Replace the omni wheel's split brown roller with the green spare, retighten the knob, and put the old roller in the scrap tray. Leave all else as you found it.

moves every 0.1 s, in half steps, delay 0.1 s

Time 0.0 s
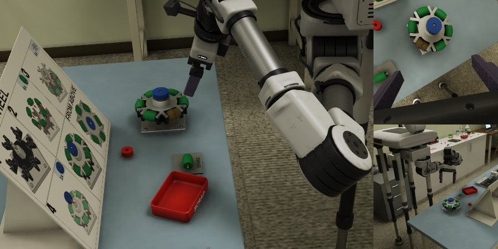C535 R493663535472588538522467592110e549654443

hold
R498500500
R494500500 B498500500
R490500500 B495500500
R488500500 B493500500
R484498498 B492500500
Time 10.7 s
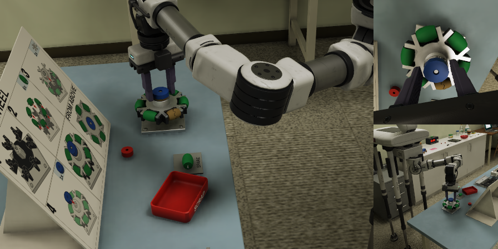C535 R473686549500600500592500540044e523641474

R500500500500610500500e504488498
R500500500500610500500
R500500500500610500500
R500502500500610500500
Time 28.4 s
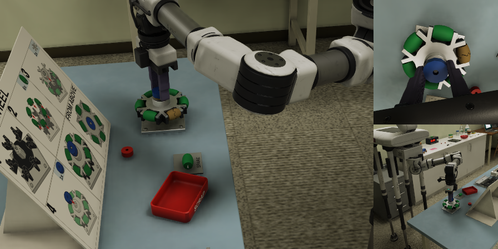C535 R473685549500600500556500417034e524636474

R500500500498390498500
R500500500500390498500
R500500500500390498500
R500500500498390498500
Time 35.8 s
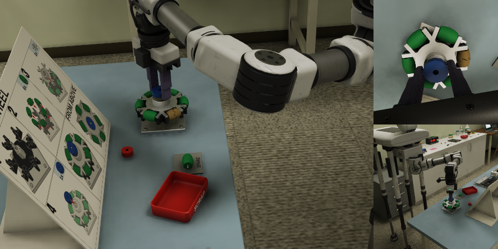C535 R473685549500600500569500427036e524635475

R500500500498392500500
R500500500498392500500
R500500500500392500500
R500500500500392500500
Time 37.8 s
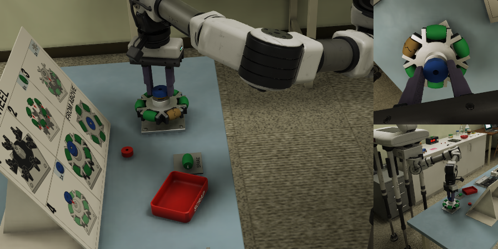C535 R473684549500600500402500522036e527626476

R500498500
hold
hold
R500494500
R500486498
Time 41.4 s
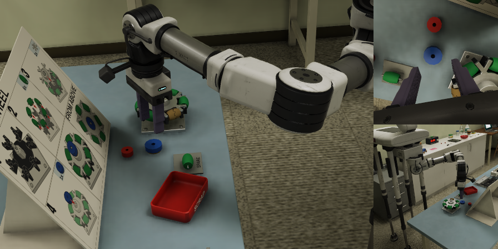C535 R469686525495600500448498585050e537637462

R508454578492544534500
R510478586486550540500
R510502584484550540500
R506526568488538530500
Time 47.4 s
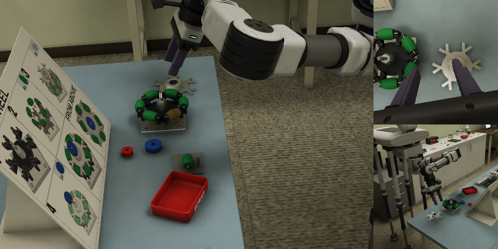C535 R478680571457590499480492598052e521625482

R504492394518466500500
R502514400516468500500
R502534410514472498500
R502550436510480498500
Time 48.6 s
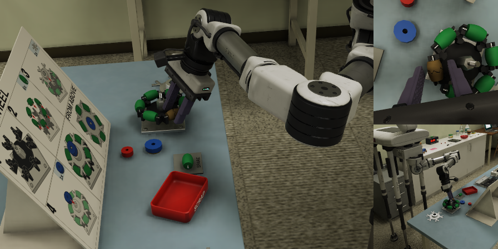C535 R479693539458591501448475582038e544641457

hold
hold
hold
hold
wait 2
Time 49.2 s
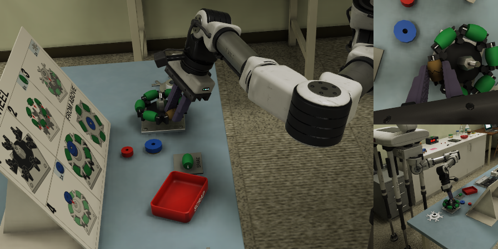C535 R479693539458591501448475582022e544641457

hold
R500494500
R500488500
R500472500
R500456498
R500440492500498498500
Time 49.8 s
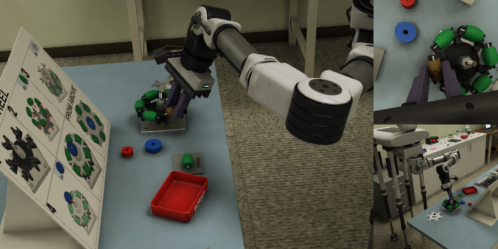C535 R479690539458591501448475582021e544639457

R500436482498496498500
R502452460496490496500
R502476438494484494500
R502496418492478492500
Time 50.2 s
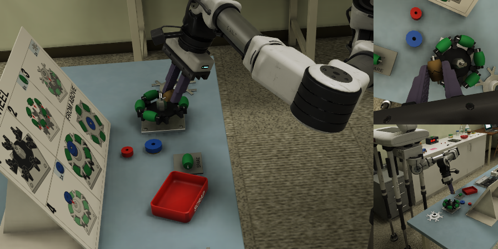C535 R480678535459591498445477580021e547633457

R504510406490476490500
R504518400488474490500
R504520400488474492500
R504522402488474494500
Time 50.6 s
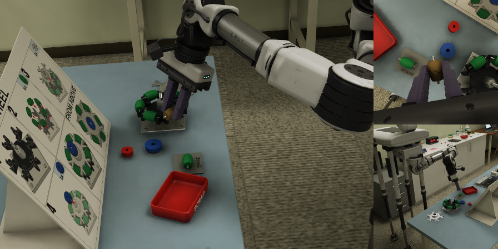C535 R480679516467593486431486571021e556632453

R504524400488474496500
R504526402486474496500e530504488
R504526404486474496500
R504528414488476498500
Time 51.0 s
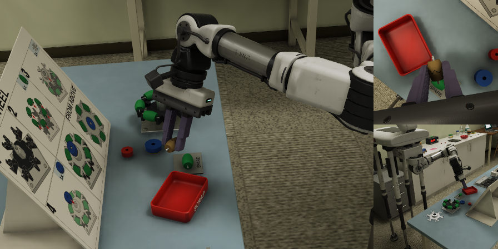C535 R481684494474593472418494557021e564632450

R504530426488480498500
R502524448492486498500
R500516470496494500500
R500508488498498500500
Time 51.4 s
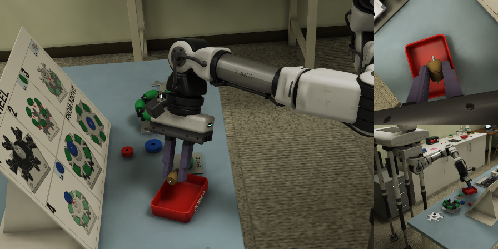C535 R482690479481591462410500544021e567632449

hold
hold
R502506502
R504516500
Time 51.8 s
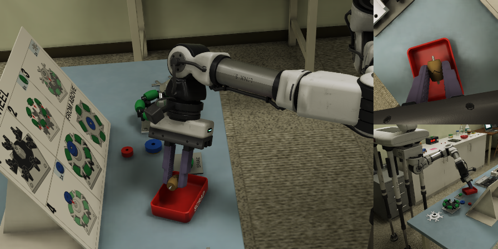C535 R482691477481590461410500544021e567633449

R506528500
R506534500
R506532500
R504526500
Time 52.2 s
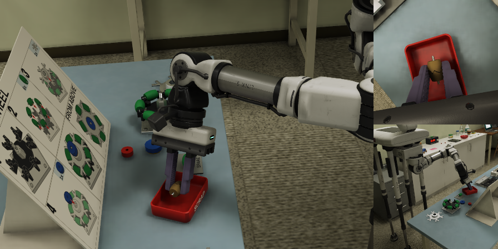C535 R483696477481590461410500544021e568635448

R502516500
hold
hold
R500500500
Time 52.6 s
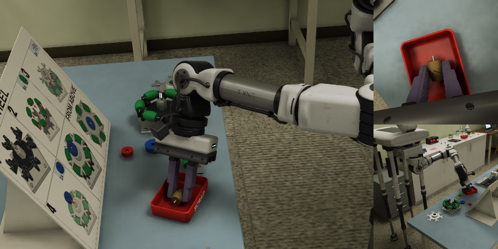C535 R483700477481590461410500544021e568637447

hold
hold
R500500500500500500514
R500500500500500500512
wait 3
R500498500
hold
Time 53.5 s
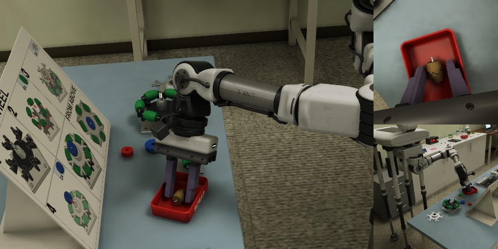C535 R483700477481590461410500544033e568637447

hold
hold
R500488500
R500472502
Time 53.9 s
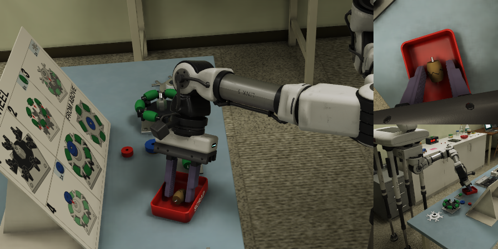C535 R483700477481590461410500544033e568637447

R502450504502498502500
R504438512506494504500
R508444532516486510500
R510462556526478516503
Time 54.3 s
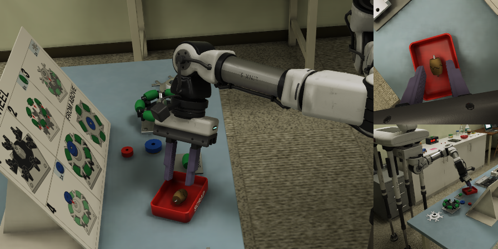C535 R484689479480591463409497541033e569633448

R516488576538468522500
R520506590546462522500
R520520588546462520500
R516526578540466516500
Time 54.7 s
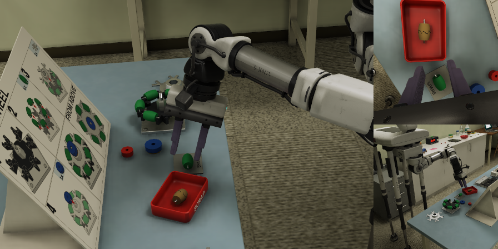C535 R488687496472595484404474514036e572638446

R512524556530476510500
R506518532518486504500
R502510514508494502500
hold
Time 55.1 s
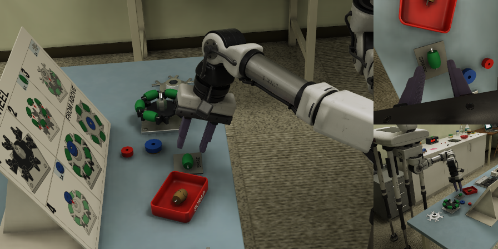C535 R490691505468595497406468494036e573646445

hold
hold
R500508498500502496500
R498514496500502494500
R494524494500502492500
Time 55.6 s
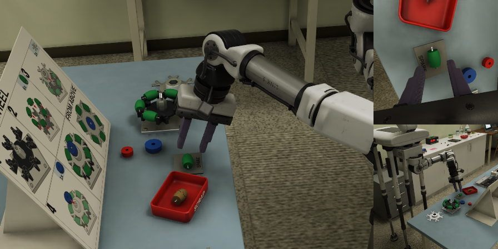C535 R490692506467594498406467493036e573647445

R490530494500504492500
R490530496
R494526500
R496516500
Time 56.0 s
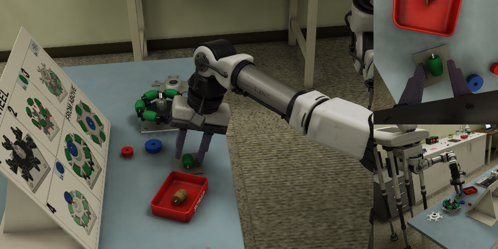C535 R488698505473596499404473496036e571649445

R496508500500500500500
hold
R500502500
R500500500500500500464
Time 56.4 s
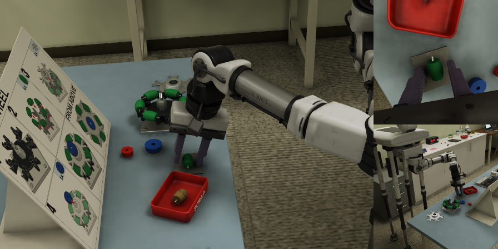C535 R487700505473596499404473496036e570650445

hold
hold
hold
hold
hold
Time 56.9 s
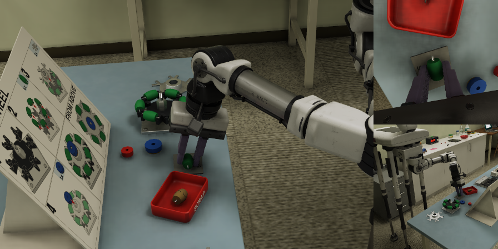C535 R487700505473596499404473496022e570650445

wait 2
R500492502500502500500
R498482508500508498500
R494466526500524496500
R490452546498542496500e460484512
R486444568498560496500e440486520
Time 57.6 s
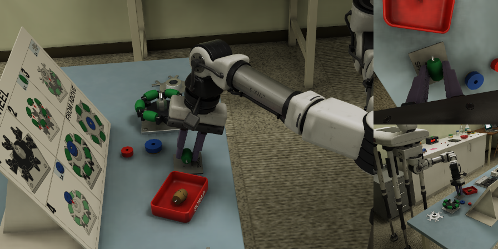C535 R487696507474597501403474503022e568648446

R482444584500572494500
R480448594500580496500
R480458594502582500500
R482476582504574502500
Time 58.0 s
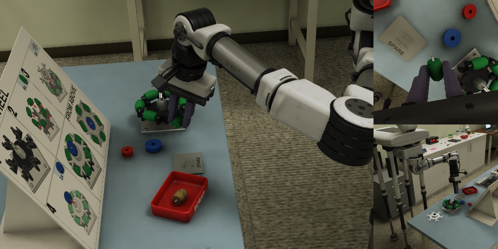C535 R483685524481597511416478550022e554645451

R486496566504560502500
R490522542504538502500
R496540520502518502500
R498536506
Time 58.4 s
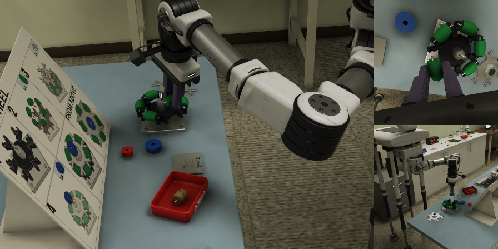C535 R480683538487597520446476580022e542647457

R500524500
R500512500500500500500
hold
hold
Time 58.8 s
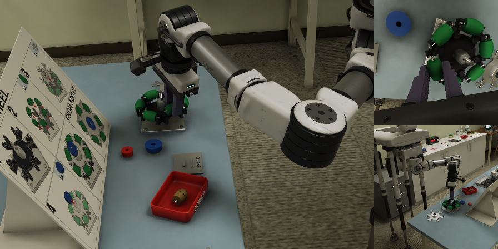C535 R480689539487597521448475581022e542651457

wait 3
R500504500
R500508500
R500510500
R500510500
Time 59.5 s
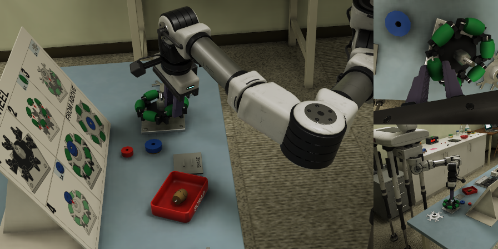C535 R480690539487597521448475582022e542651457

R500510500
R500512498
R500510498
R500504500
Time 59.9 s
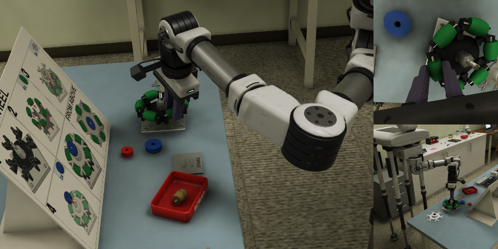C535 R480692539487597521448475582022e543652456

hold
hold
R500500500500500500515
R500500500500500500511
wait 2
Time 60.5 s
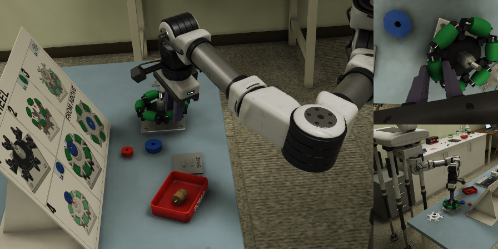C535 R480693539487597521448475582022e543652456

hold
hold
hold
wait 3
R500488500
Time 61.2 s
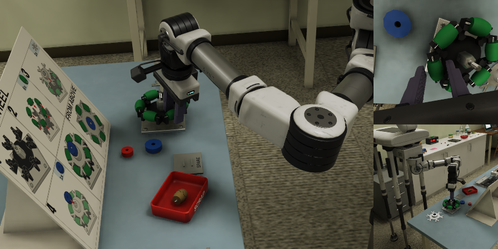C535 R480693539487597521448475582033e543652456

R500474500
R500456506498502502500
R500444516498504504500e484470514
R498446536494510510500e472468522
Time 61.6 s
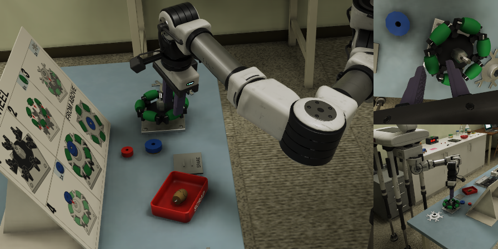C535 R480686540486597520449475582033e542649457

R496458558488518514521
R496478580482524520500
R496496594480526522500
R494510598478526524500
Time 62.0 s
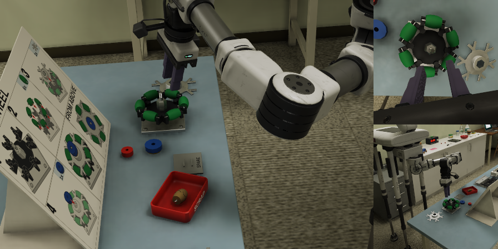C535 R479679551479597515461478589033e533641464

R494518598478528522500
R494526596478528520500
R494534590478524520500
R496540576480520518500
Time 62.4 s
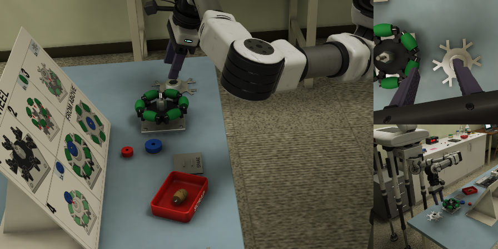C535 R478683574464593503485491598054e519633481

R498542558484516512500e460506566
R498536534490510508500e474514540
R500526516e488508520
R500512506500502502500
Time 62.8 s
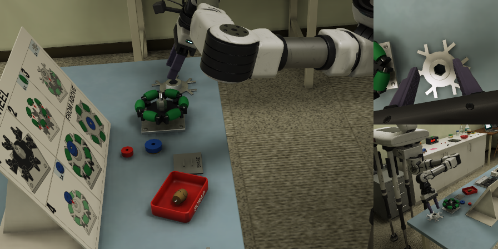C535 R478691585456590498495500600054e511632496

hold
hold
hold
R500506500
R500512500
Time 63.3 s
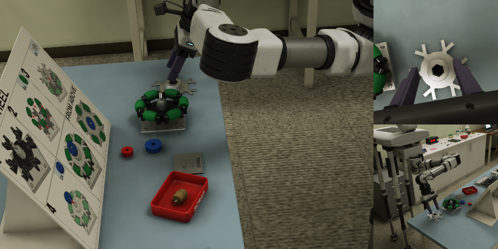C535 R478692585456590498495500600054e510633496

R500522500
R500530500
R502532500
R502526500
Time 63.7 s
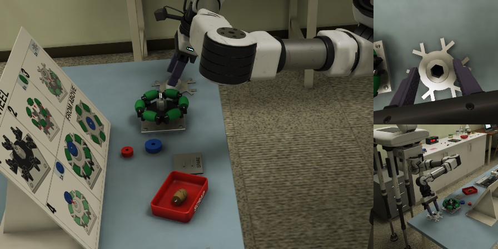C535 R477697585456590498495500600054e510635496

R500516500
R498508502
hold
hold
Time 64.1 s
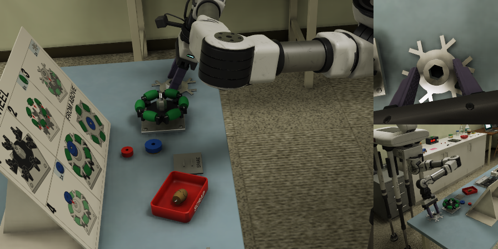C535 R477700585456590498495500600054e509637497

R502500498500500500460
R502500498500500500460
R500500500500500500460
R498500500500500500460
